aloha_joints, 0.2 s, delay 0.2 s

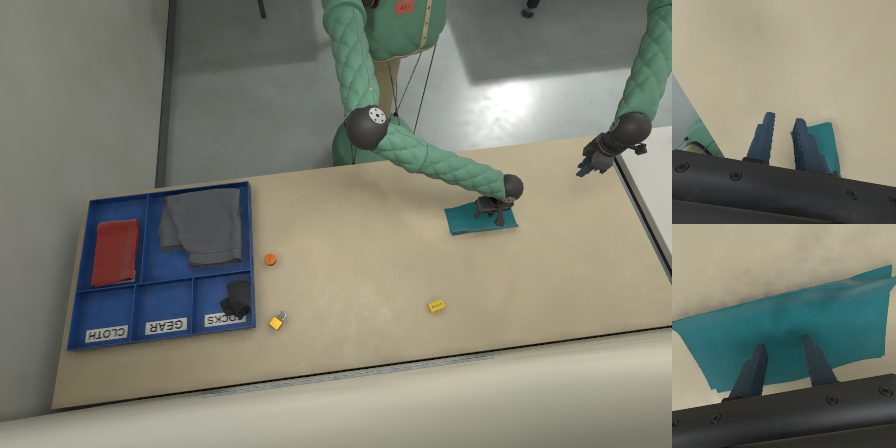R joints 91 16 -115 82 -86 65 -102, 838 40 34, 0 0 -100, -22 -98 0, 40. L joints 109 45 -120 93 -78 73 -90, 854 312 222, 0 0 -100, 74 -67 0, 22. Torso joints 715. Base. Camera 1153 -619 1237, -36 11 -93, 33 94 -2
[1.899, 0.789, -2.097, 1.618, -1.358, 1.270, -1.570, 0.20, 1.585, 0.280, -2.008, 1.432, -1.500, 1.136, -1.786, 0.36, 0.715, 0.000, 0.000, 0.000]

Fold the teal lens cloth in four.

[1.899, 0.789, -2.097, 1.618, -1.358, 1.270, -1.569, 0.20, 1.569, 0.275, -2.012, 1.420, -1.512, 1.123, -1.787, 0.36, 0.715, 0.000, 0.000, 0.000]
